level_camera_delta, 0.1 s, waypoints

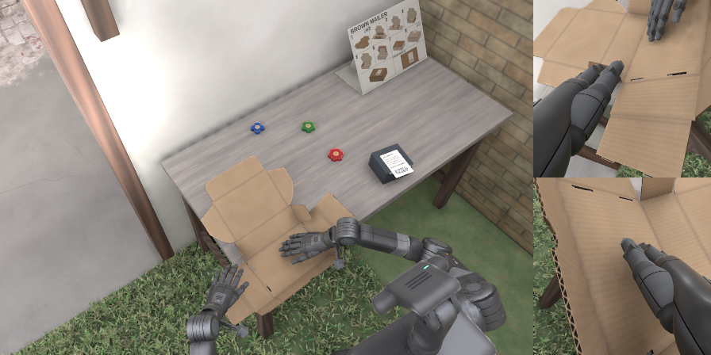R 111 1382 640, 1 100 1, -99 1 15, 30, tips 56 104 74, 27 143 97, 4 153 102, -18 145 97, -40 123 85. L -154 1318 467, 5 98 19, -25 19 -95, 30, tips 56 -104 75, 27 -143 96, 5 -153 102, -18 -145 97, -40 -123 85. Base. Camera 2153, -3 81 58, 100 3 0

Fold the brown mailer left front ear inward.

R503506499499500495485t501500500i500500500m502488511r500499500l500501499 L500500500500500500500t500500500i500499500m500500500r500500500l501500500 B500500500
